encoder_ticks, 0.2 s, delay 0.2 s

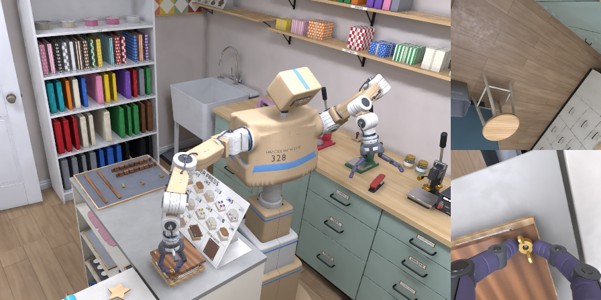R joints 98 72 -109 48 -83 10 168, 306 -667 939, 0 1 -100, -19 -98 -1, 14, tips 0 -16 145, 0 15 147. L joints 147 22 -116 113 -71 22 37, 419 205 1193, 41 7 -91, 68 63 36, 126, tips 0 101 127, 0 -100 130. Torso joints 548. Base. Camera 1305 -1050 2031, -76 44 -48, 48 88 5
3160,2864,812,2598,1108,2159,3959,14,0,-16,145,0,15,147,3724,2295,728,3335,1243,2297,2468,126,0,101,127,0,-100,130,548,0,0,2048

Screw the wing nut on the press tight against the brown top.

3160,2864,812,2598,1109,2159,3959,41,0,-29,146,0,28,147,3724,2295,728,3335,1243,2297,2468,126,0,101,126,0,-102,129,548,0,0,2048
